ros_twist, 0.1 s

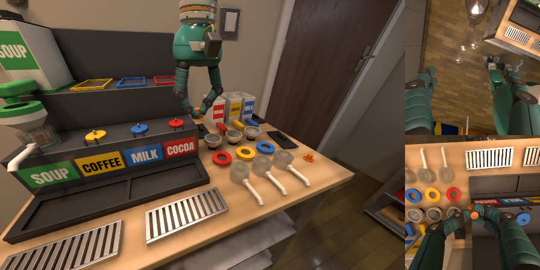R 411 -224 176, 1 2 -100, 30 95 2, 3, tips 0 -11 144, 12 9 146, -12 10 146. L 265 339 363, 0 0 -100, 0 -100 0, 126, tips 0 75 145, 12 -74 147, -12 -74 147. Base. Head -38 31. Camera 179 -55 283, 67 -52 -52, -61 -79 0

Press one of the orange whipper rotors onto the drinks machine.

right_twist: {linear: {x: 0.112, y: 0.200, z: 0.033}, angular: {x: 0.00, y: 0.00, z: 0.00}}
right_gripper: {position: 0.000}
right_thumb: {thumb_x: 0.000, thumb_y: 0.000, thumb_z: 0.000}
right_index: {index_x: 0.000, index_y: 0.000, index_z: 0.000}
right_middle: {middle_x: 0.000, middle_y: 0.000, middle_z: 0.000}
left_twist: {linear: {x: 0.000, y: 0.000, z: 0.000}, angular: {x: 0.00, y: 0.00, z: 0.00}}
left_gripper: {position: 0.126}
left_thumb: {thumb_x: 0.000, thumb_y: 0.000, thumb_z: 0.000}
left_index: {index_x: 0.000, index_y: 0.000, index_z: 0.000}
left_middle: {middle_x: 0.000, middle_y: 0.000, middle_z: 0.000}
cmd_vel: {linear: {x: 0.000, y: 0.000}, angular: {z: 0.00}}
head: {pan: 0.00, tilt: 0.00}
